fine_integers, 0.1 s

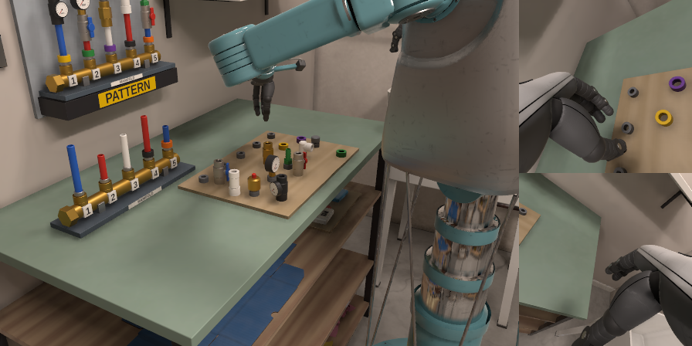R 378 -293 261, 0 0 -100, 100 0 0, 96, tips 15 -12 123, 21 106 124, 4 106 125. L 552 99 122, -2 1 -100, -89 46 2, 38, tips 15 -20 124, 22 -73 126, 4 -73 126. Base. Camera -410 901 529, 70 -57 -42, -64 -77 -1
37791,-29258,26096,22205,22212,-14,9600,1501,-1200,12308,2122,10561,12426,403,10631,12533,55177,9882,12205,16241,-26753,-332,3773,1501,-2028,12444,2168,-7304,12582,419,-7299,12556,0,0,0

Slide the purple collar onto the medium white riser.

37793,-29256,26091,22208,22219,-3,9600,1500,-1198,12309,2123,10560,12426,403,10630,12534,54383,3535,10605,15334,-27371,-52,3772,1517,-1956,12447,2165,-7310,12580,423,-7345,12552,-17,-9,0
